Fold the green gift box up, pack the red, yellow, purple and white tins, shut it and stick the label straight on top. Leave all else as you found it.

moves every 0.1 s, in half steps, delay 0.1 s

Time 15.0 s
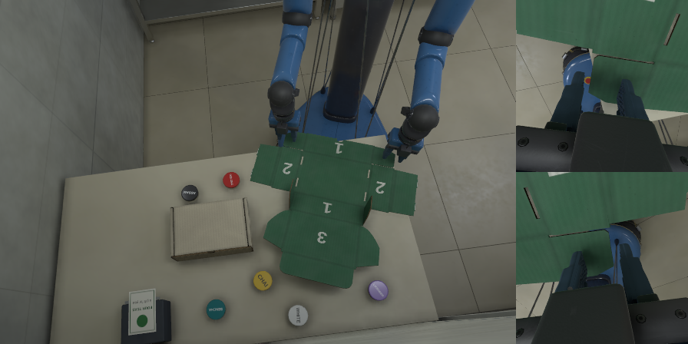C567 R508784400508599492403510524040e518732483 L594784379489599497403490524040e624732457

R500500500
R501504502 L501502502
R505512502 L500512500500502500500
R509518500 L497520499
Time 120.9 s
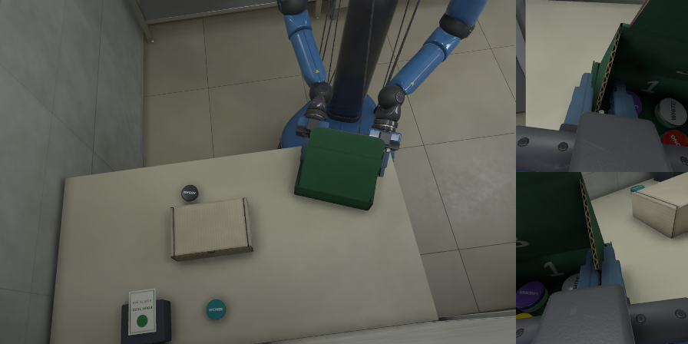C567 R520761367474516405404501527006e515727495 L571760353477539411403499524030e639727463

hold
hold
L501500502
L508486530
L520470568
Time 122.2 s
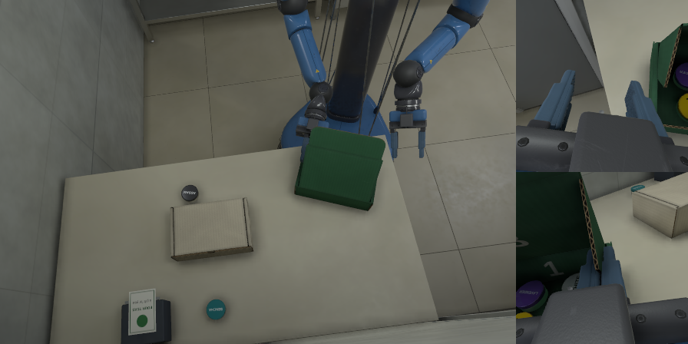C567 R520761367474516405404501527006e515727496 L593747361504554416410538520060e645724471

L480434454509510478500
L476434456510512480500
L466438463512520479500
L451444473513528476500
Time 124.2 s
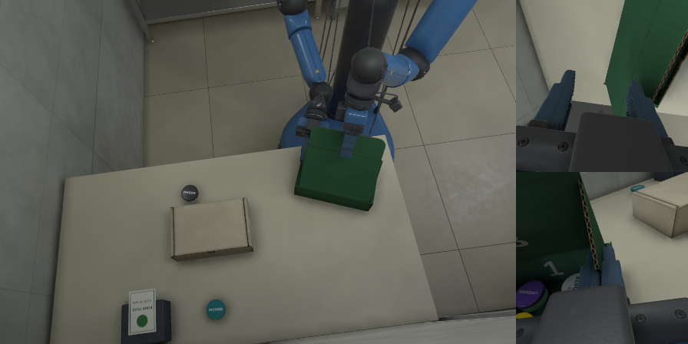C567 R520761367474516405404501527006e515727496 L545722358488589457522545587060e597721424

L516534537505502502500
L514538533509502500500
L510540526513500496503
L506546517515500495500
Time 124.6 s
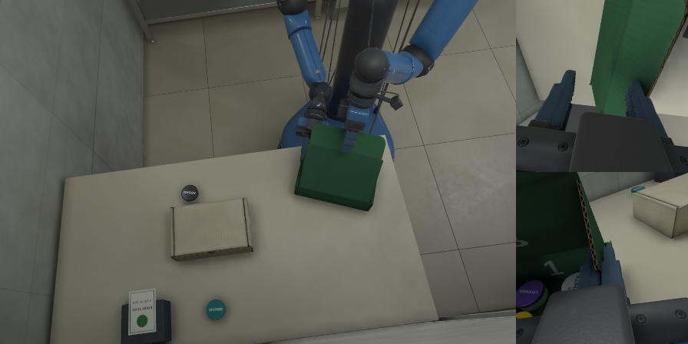C567 R520762367474515405404501526006e515727496 L547729364487591461523541588060e602724428

L503548512515500495500
L503548505515500495500
L501546502517500494500
L501542497517500494500
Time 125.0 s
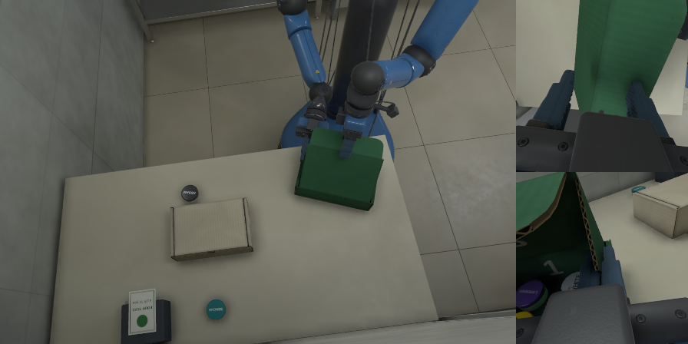C567 R520762367474515404403501526006e515727496 L548738366490595472524530592062e604724429

L500540496516500492500
L498540492514500493500
L499534489511500495486
L498520487501500497500
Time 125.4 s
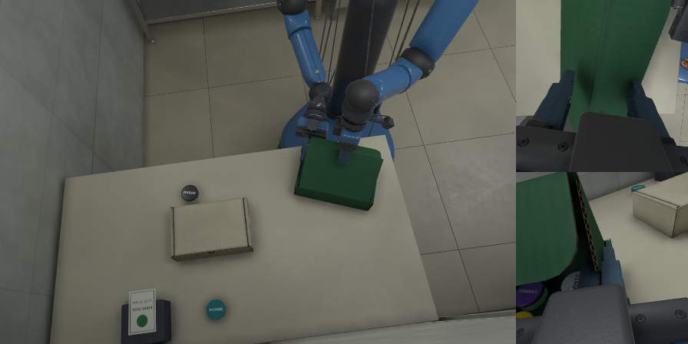C567 R520762367474516405404501526006e515727496 L548746365495598483525517595063e602723426

L497506486494500501473
L497502486488500503500
L497502486487500504463
L497500488486500503500
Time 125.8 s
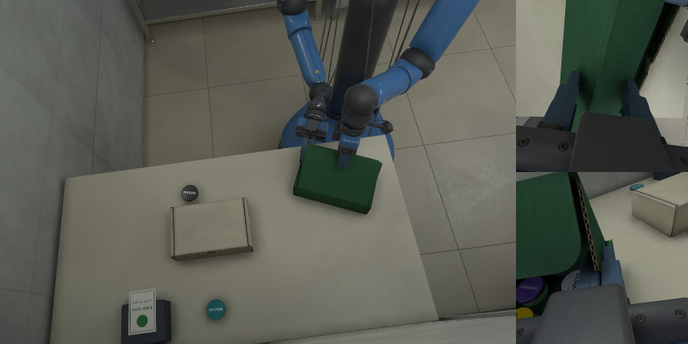C567 R520762367473516405404501527006e515727495 L547747362494597478525522594043e602723425

L496500491486500503500
L497502495493500504497
hold
L499502498500500500500
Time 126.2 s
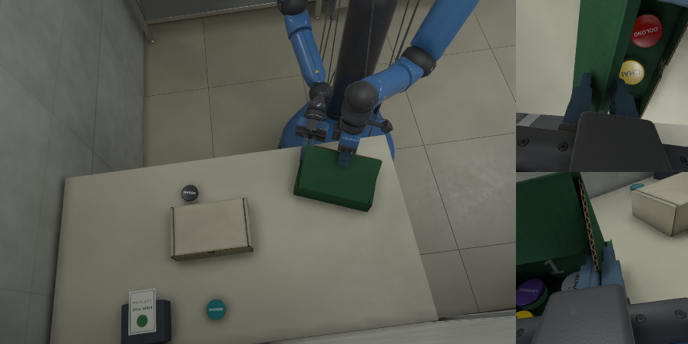C567 R520762367474517405404501527006e515727495 L547747360492595471525530592025e604724428

hold
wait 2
R500500500500500500500 L500500500
hold
hold
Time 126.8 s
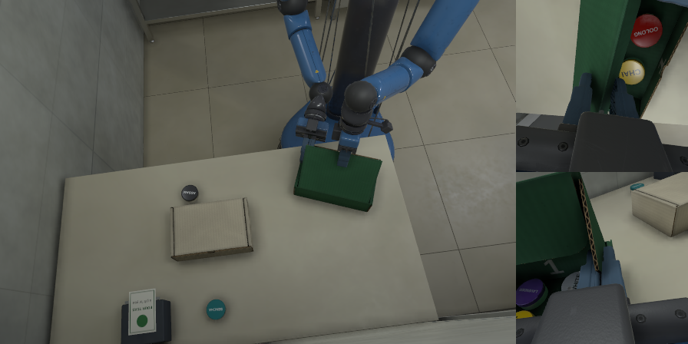C567 R520762367474517405404501527006e515727495 L547747360493596471525530592025e603724428

hold
hold
R500498500500500500514
hold
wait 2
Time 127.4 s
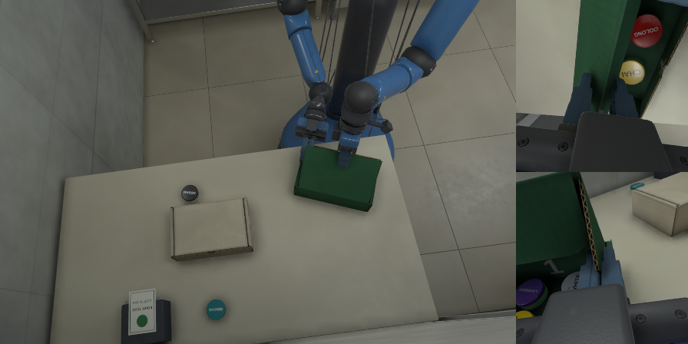C567 R520762367474517405404501527007e515727496 L547747360492596471525530592025e603724428

hold
R501500502
hold
R498500501
R496500502
R503496530
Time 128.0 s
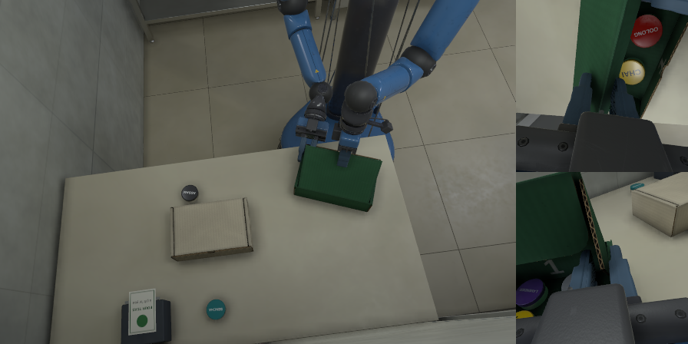C567 R520762367474517405404501527020e515727496 L547747360492596471525530592025e603724428

R517488572
R502480581510512502500 L502506508492500502500
R466476563525528506500 L504516518478500506500
R446480549539534503500 L506526522470500508500
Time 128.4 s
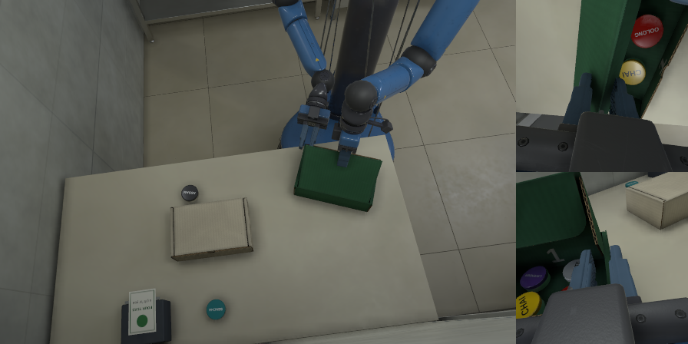C567 R521759379470519407405500530020e508724504 L547748361492595469525532591025e604725429

R444482545552534497500 L509530522469500509500
R445488547561530488500 L507532519469500509500
R447494546565524477540 L508532516469500509500
R445500542565514468540 L507532514469500509500
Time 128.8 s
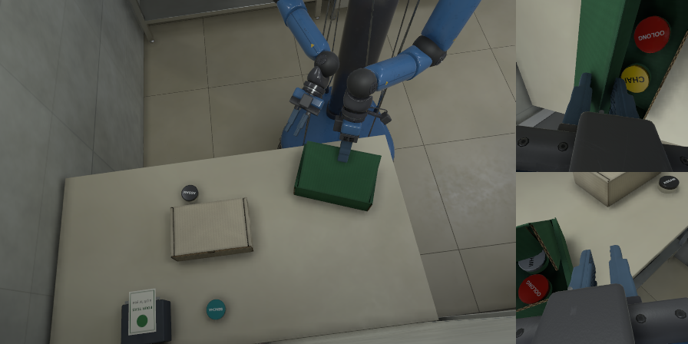C567 R509755390451552430414486550020e509723506 L548753366486584447522554581025e617728442

R447504537559504462540 L504532513470500508500
R451508528553494458540 L503532512472500507500
R457512521543484457536 L504530509474500506500
R461510515533480457500 L502528508480500505508
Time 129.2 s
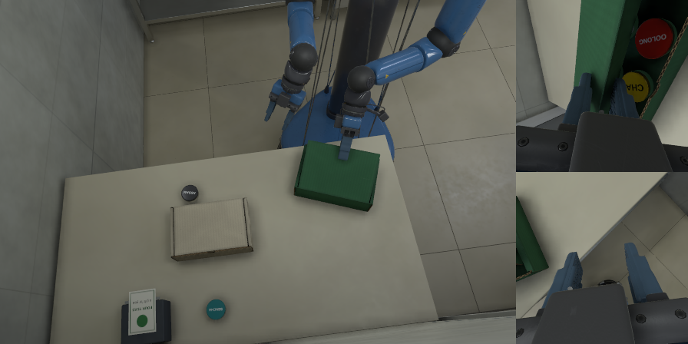C567 R498756399468588464412488546059e522727497 L549759369481568429517573566025e628729450

R473504509518486473500 L501520506508502498500
L500510504536502491517
L499504507548500488500
L502504513550500484525
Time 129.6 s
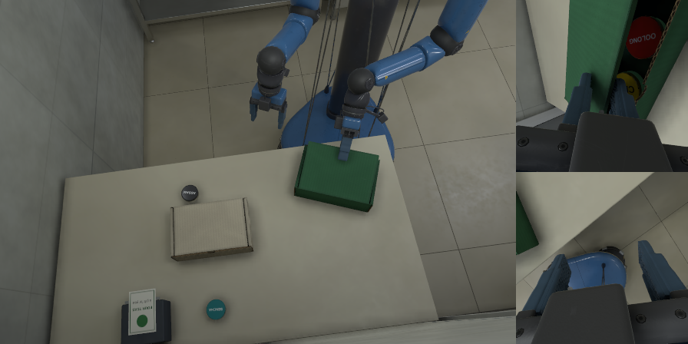C567 R492758401491597475406500535080e524728485 L549763370482571432518570569026e629729450

L502502513550502484500
L502502513549500487508
L503508514541500489500
L503512516533500490503
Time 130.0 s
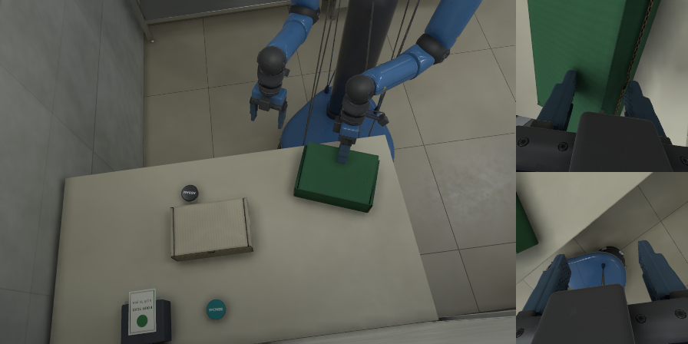C567 R492758401490596476407500536080e524728485 L550764373490593464524538589059e617729442

L505520515530500492500
L503524512523500493504
L504526509518500496500
L504526507514500497500
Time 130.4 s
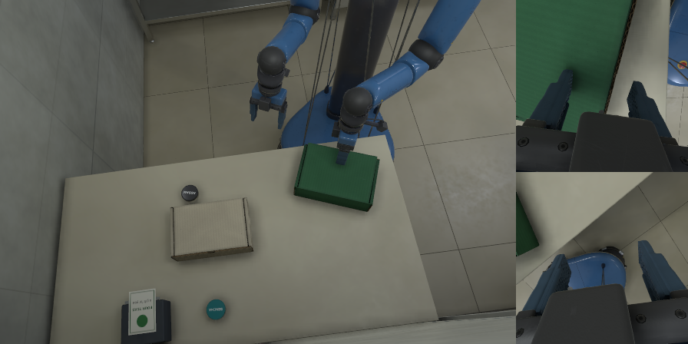C567 R492758401490596476407500536080e524728485 L550768376496599485526516595066e611727436

L502516504510500497500
L501506502504500498500
hold
hold
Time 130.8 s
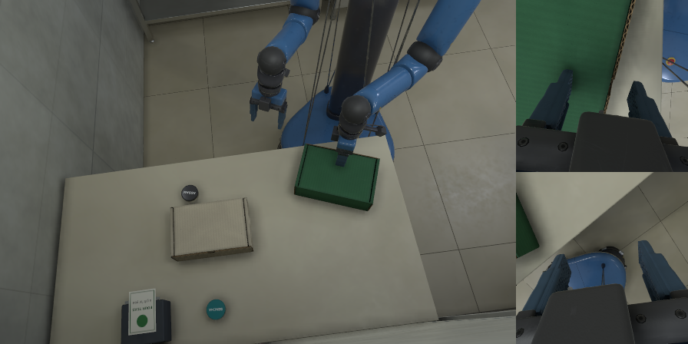C567 R492758401490596476407500536080e524728485 L551771377497600492527509596066e610727435

L505464497493482512514
L514430493485462525500
L544438490487452524500
L573464489494446516500
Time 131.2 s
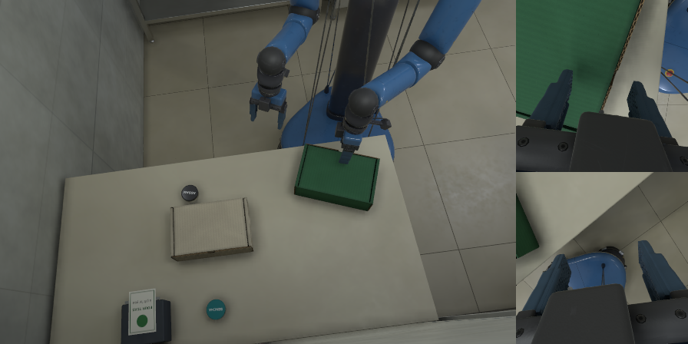C567 R492758401490597476407500536080e524728485 L552764376490598485512516598066e614728438

L588484488500442513500
L590494489503440512500
L590498489504438509500
L590498489504438509500
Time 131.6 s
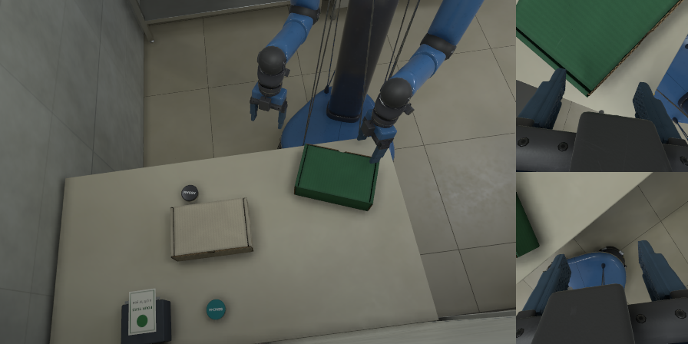C567 R492758401490596476407500536080e524728485 L571759374487597479467516593080e623729446

L593498490504436509500
L593498490504434507500
L591498491502432508500
L591498491503432510500
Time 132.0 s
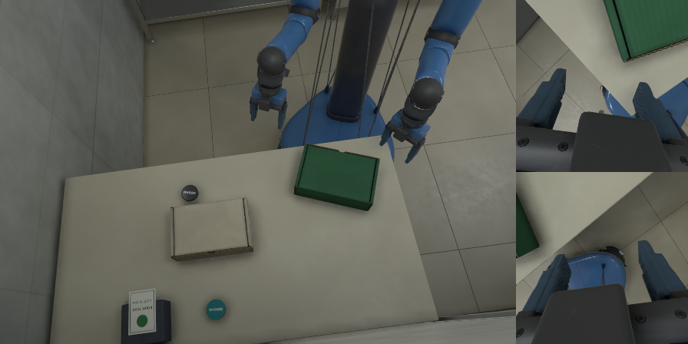C567 R492758401490596476407500536080e524728485 L591758371490597477425509566080e627729454

L592498488503432510500
L586498489502436508500
L553500494500460504500
L517500498
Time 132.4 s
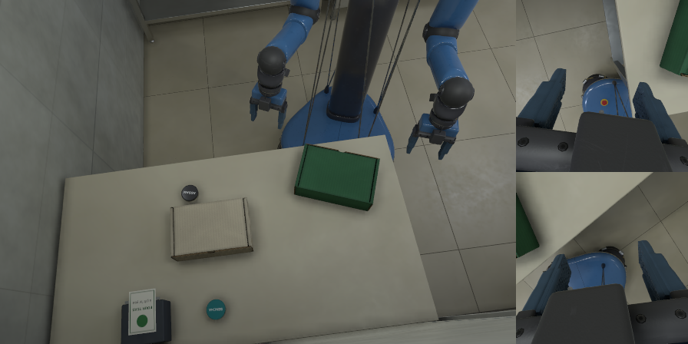C567 R492758401490596476407500536080e524728485 L611758369495597475402500520080e626728458

hold
hold
hold
hold
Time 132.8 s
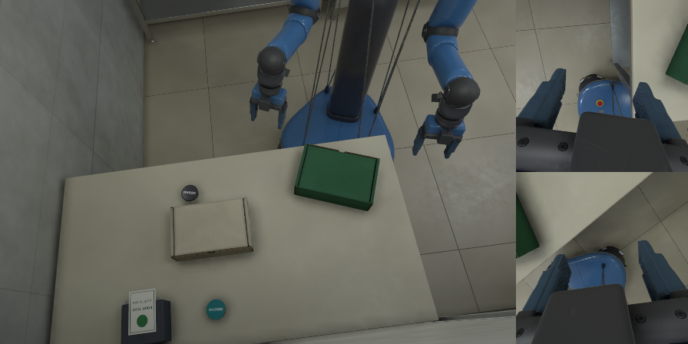C567 R492758401490596476407500536080e524728485 L613758369496596474401500515080e626728459

hold
L499500498
hold
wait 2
B500498502
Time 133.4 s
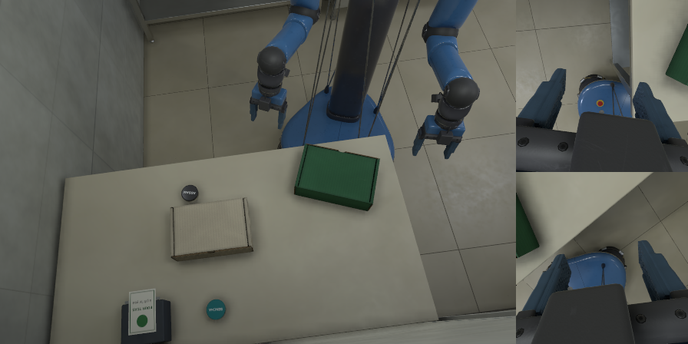C567 R492758401490596476407500536080e524728485 L613758369496597474401500515080e626728458

B501491508
B502482517
B504472526
B505463533
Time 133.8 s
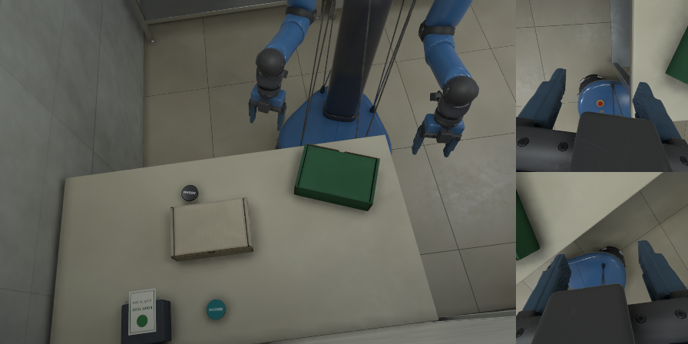C567 R491757398491596475405499532080e520728485 L613758371497597474401500511080e623728460

B506456540
L496500500 B507450546
B509446550
B509444553
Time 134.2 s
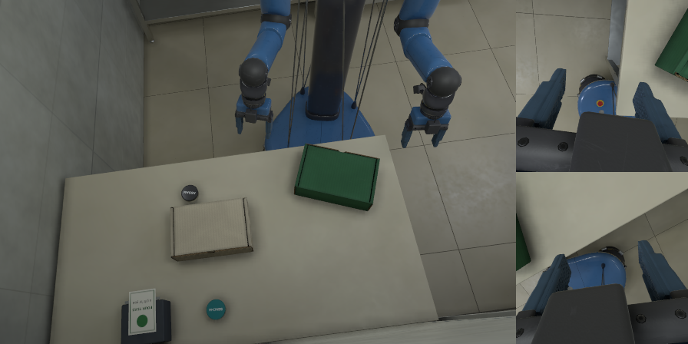C567 R480758390494596474402500520080e501728479 L605758378501596474400500498080e606728468

L499500498 B509442555
B509442555
B510443554
B509446551
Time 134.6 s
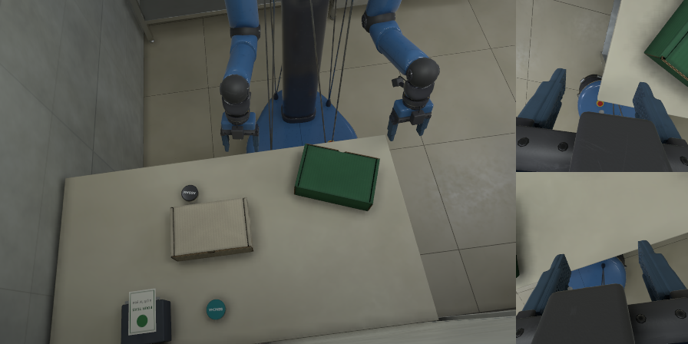C567 R471758376499596474400500503080e476728468 L596758386505596474402500481080e582728474

B507451546
B506457541
B505464535
B504472527
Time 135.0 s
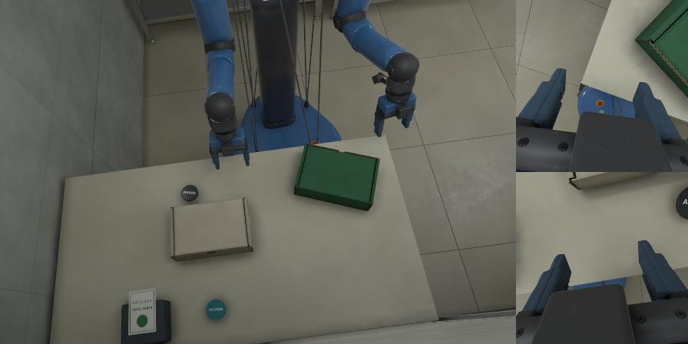C567 R465758363503597474401500489080e457728455 L587758391509596475405501468080e560728477

B503481518
B501490509
hold
hold
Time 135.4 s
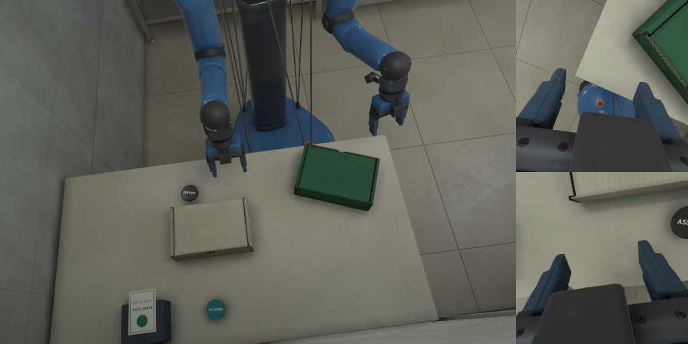C567 R463758359504597474401500484080e449728449 L584758392510597476407501463080e551728477

hold
hold
hold
hold
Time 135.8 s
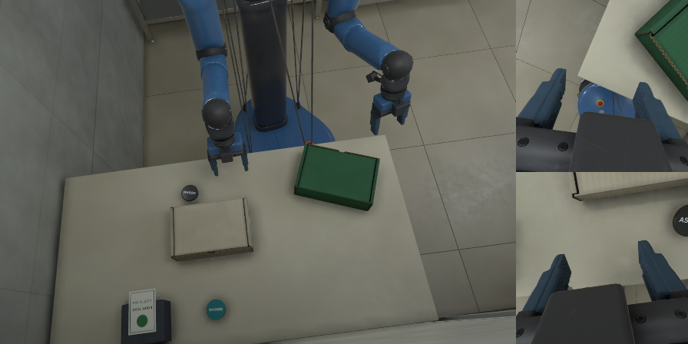C567 R464758360504596474401500484080e450728449 L585758393510597476407500463080e551728477

R466502457487480502460 B500500500
R432502415475458503500
R420502401469452509500
R420502399467450514500
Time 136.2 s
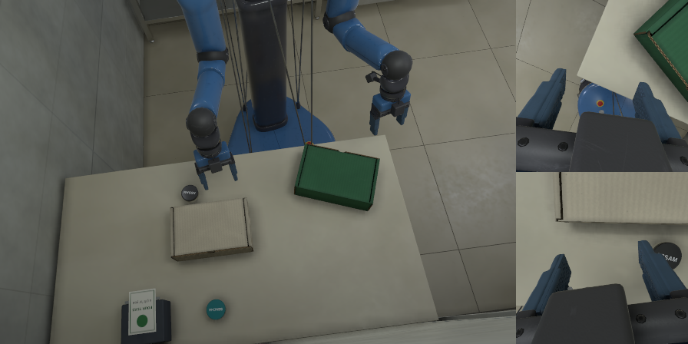C567 R454758348509593464407495464080e451729446 L585758393510596476407500463080e551728477

R417502398465450519500
R415502399463450525500
R416502401463452529500
R419500402462454532500
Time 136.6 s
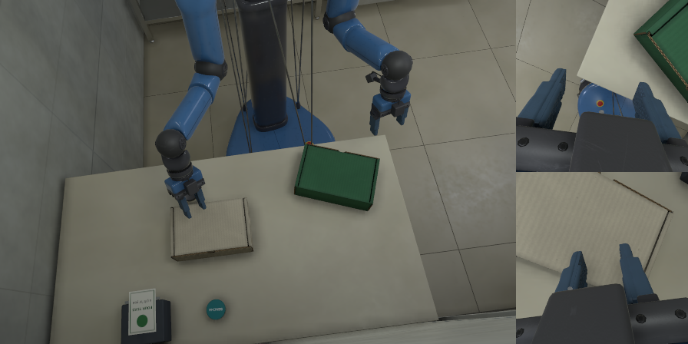C567 R436759325513582445429469437040e450729434 L585758393510597476407500463080e551728477

R419500402465456537500
R416500401467458541500
R414500402467460543500
R414500402470464544500
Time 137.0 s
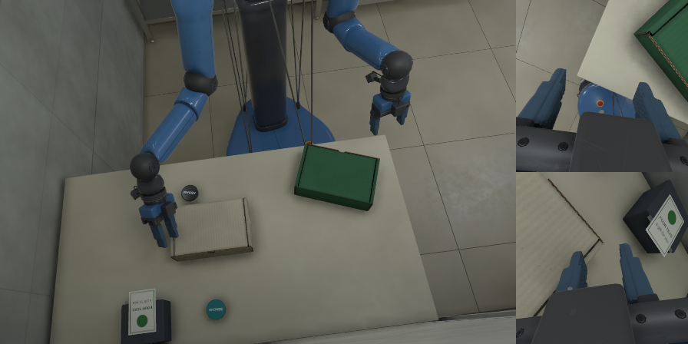C567 R418760303513569429466436431040e443727420 L585758393510597476407500463080e551728477

R415500403474466546500
R421500412477472545500
R451500446485484529500
R485498483
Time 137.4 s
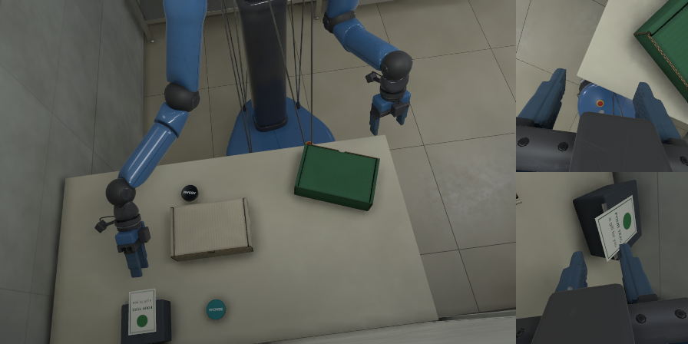C567 R401760284511559420504420441040e433720402 L585758393510597476407500463080e551728477

hold
R503496501
R500498500
hold
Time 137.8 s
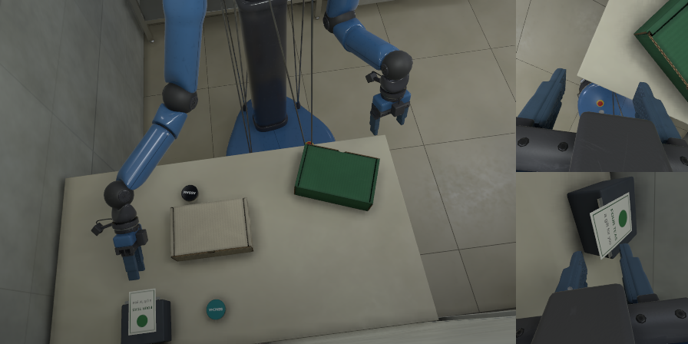C567 R400760283510559420507419442040e431718401 L585758393510597476407500463080e551728477

R498502496
hold
hold
hold
R504510485
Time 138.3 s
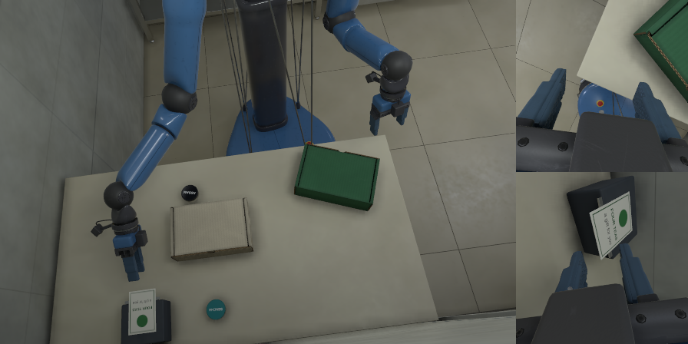C567 R400760282510559420507419442040e431718400 L585758393510597476407500463080e551728477

R506520471500498500500
R506524466
R507524468
R507524468
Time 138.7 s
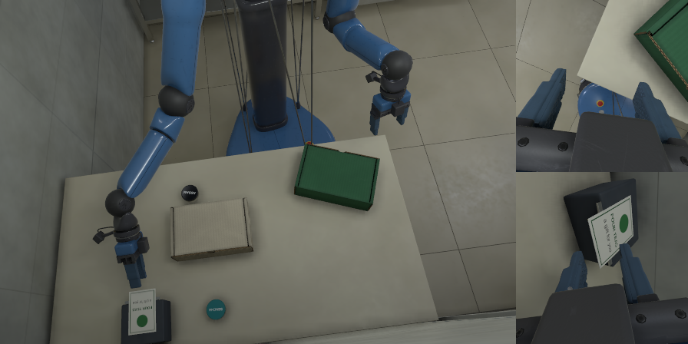C567 R401764277511559420507419442040e430715395 L585758393510597476407500463080e551728477

R506522471501500502500
R503512483
hold
hold
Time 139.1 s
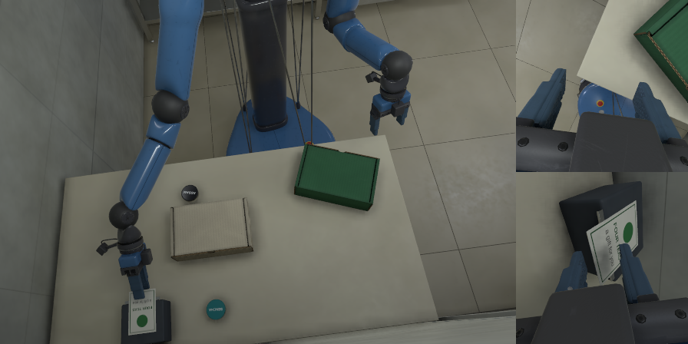C567 R402768271510559420508419441040e428710388 L585758393510597476407500463080e551728477

R501498502500500500460
hold
hold
hold
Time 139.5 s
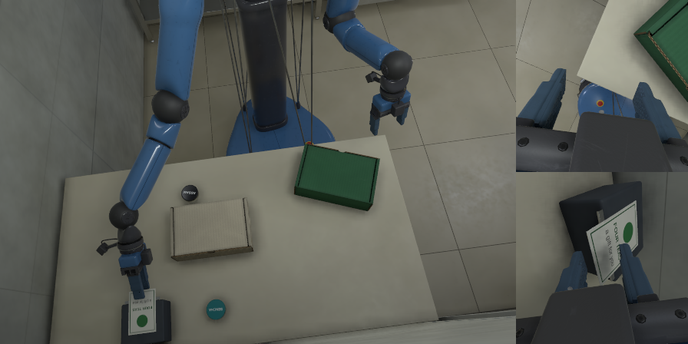C567 R402768271510559420508419441040e428710388 L585758393510597476407500463080e551728477

hold
hold
hold
hold
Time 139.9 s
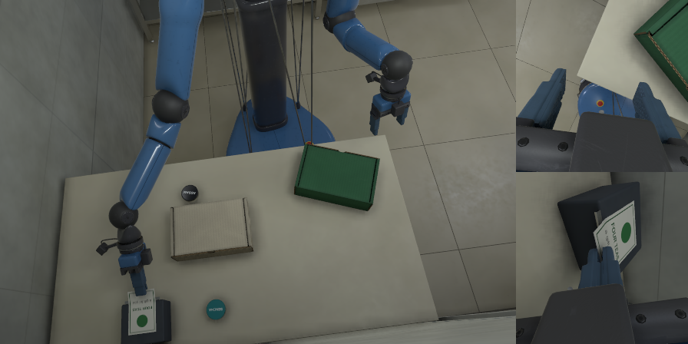C567 R402766271510558419508419443002e428710388 L585758393510596476407500463080e551728477

hold
hold
hold
R500514504
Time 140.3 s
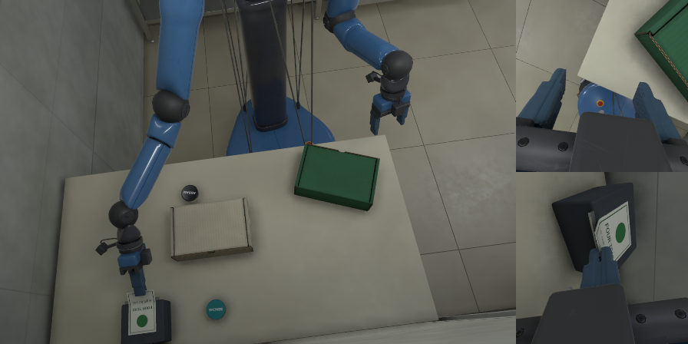C567 R402766271510557418507418444001e428710388 L585758393510597476407500463080e551728477

R500510504
R498508505
R499506507
hold
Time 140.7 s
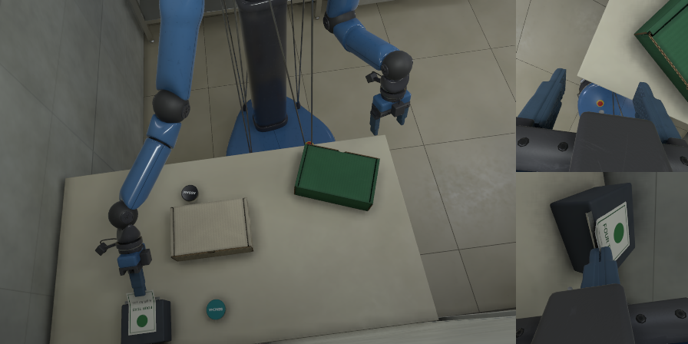C567 R402765270510557418507418443000e428711388 L585758393510597476407500463080e551728477

hold
R500484500
R500460491
R501444484
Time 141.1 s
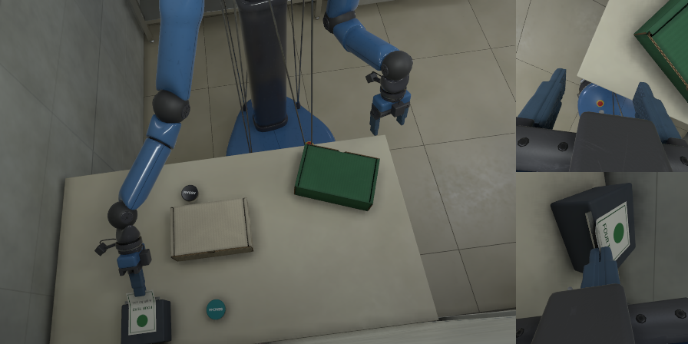C567 R402764270510558419507419442000e428711388 L585758393510597476407500463080e551729477

R503440483
R503426488
R508418498
R539446530495502503500
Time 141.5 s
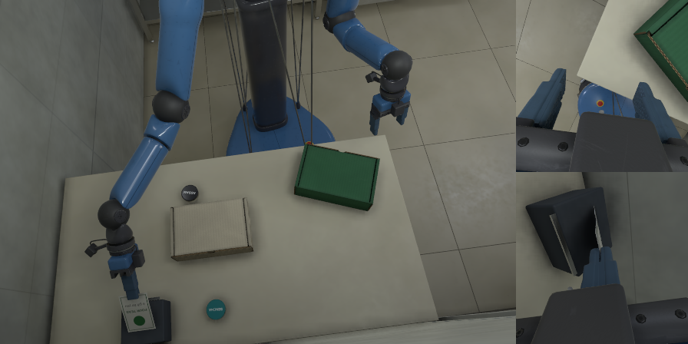C567 R403750267510559420508419442000e429710387 L585758393510597476407500463080e551728477

R575480562489504505500
R591496576489504505500
R593496577490504503500
R593498577
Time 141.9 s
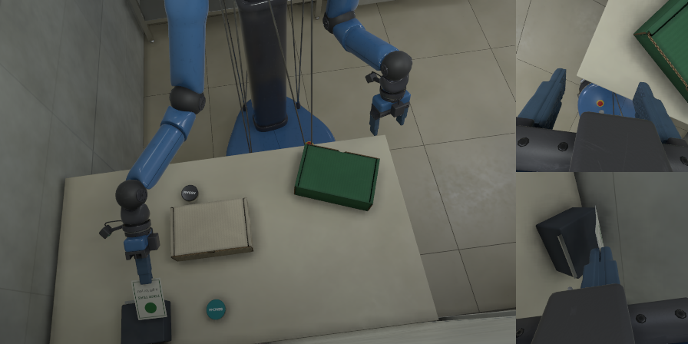C567 R416743278506555417509417446000e439721402 L585758393510597476407500463080e551729477

R593500577496502500500
R595502576496500500500
R595502576496498497500
R595500576498496496500
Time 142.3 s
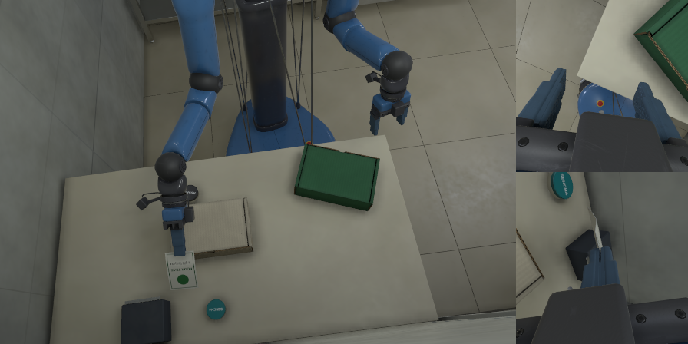C567 R437742295505552415508415449000e448728423 L585758393510597476407500463080e551728477

R596498578498494496500
R596500578499492498500
R596502578499490498500
R597500575500486496500
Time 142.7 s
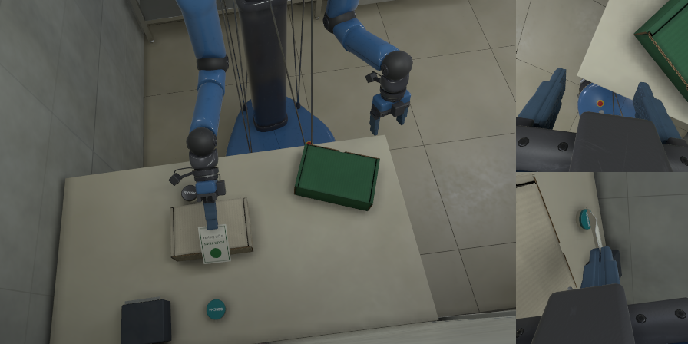C567 R458742313508551414509414450000e451729441 L585758393510597476407500463080e551728477

R598500577500484496500
R598500577501484497500
R591500572501482497500
R555502544
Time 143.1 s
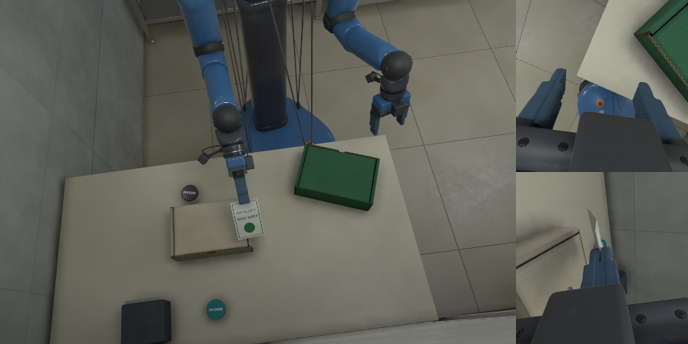C567 R479741330518551416512414451000e446727455 L585758393510597476407500463080e551728477

R520502515
R504502500500498500500
hold
hold
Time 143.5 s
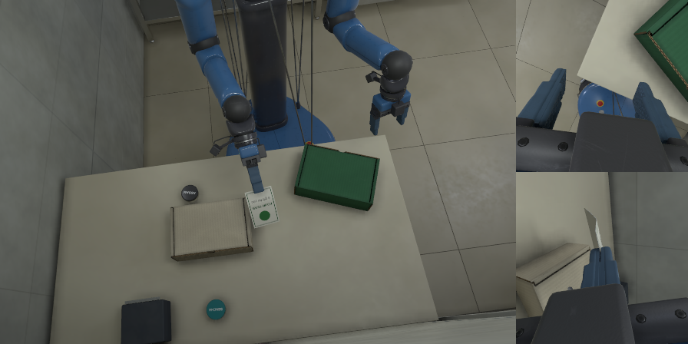C567 R487741336523550417514414451000e444727457 L585758393510597476407500463080e551728477

B500504496
B499511490
B498519482
B498527476
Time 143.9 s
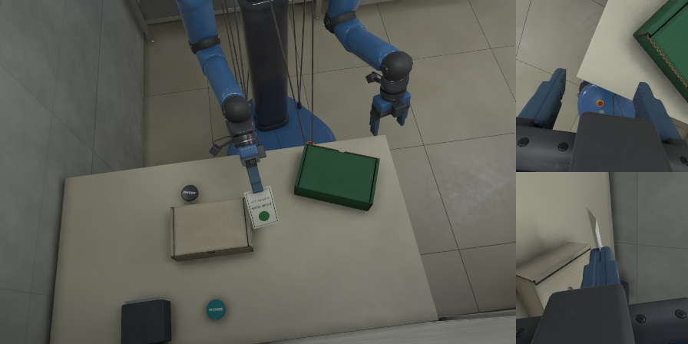C567 R486742336522550416513414451000e445727459 L585758392510597476407501464080e553728477

B498534470
B497539464
B497544459
B497548456
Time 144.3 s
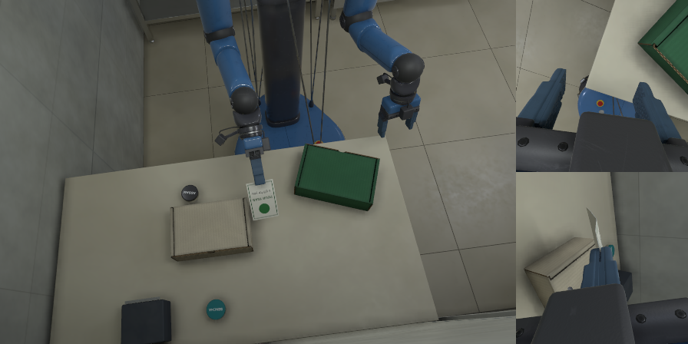C567 R488742343514550415508414450000e458727468 L592758389507597475404500473080e567728476

B497551453
B497552451
B498553450
B498553450
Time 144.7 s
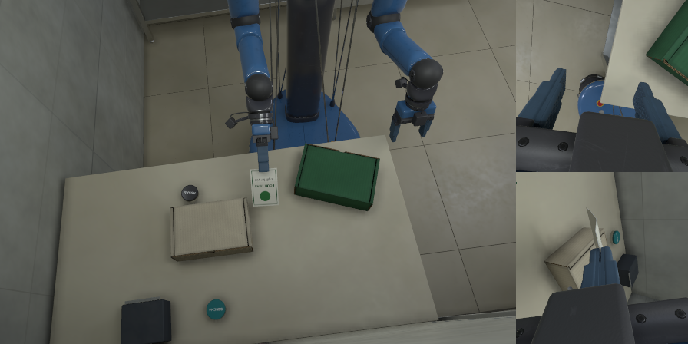C567 R491742352502550414501414450000e479727481 L600758383504596474401500487080e589728473

B497551452
B497548455
B498545458
B498540462
